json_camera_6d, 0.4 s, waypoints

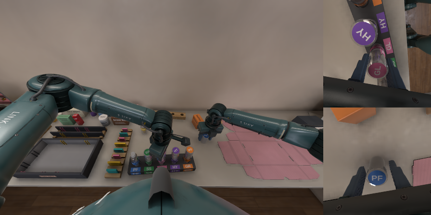R 246 174 613, 0 75 66, 100 -4 4, 48. L 0 203 469, -1 75 66, -44 59 -68, 34. Base. Head 0 41. Camera 1408, 0 -75 -66
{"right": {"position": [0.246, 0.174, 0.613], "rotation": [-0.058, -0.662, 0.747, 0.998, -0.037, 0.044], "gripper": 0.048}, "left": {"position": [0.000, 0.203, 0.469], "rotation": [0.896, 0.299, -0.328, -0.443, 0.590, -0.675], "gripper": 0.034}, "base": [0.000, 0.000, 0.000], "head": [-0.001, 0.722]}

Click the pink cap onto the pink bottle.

{"right": {"position": [0.246, 0.174, 0.614], "rotation": [-0.058, -0.663, 0.747, 0.998, -0.038, 0.044], "gripper": 0.030}, "left": {"position": [-0.002, 0.204, 0.471], "rotation": [0.896, 0.313, -0.314, -0.443, 0.590, -0.675], "gripper": 0.049}, "base": [0.000, 0.000, 0.000], "head": [-0.001, 0.722]}
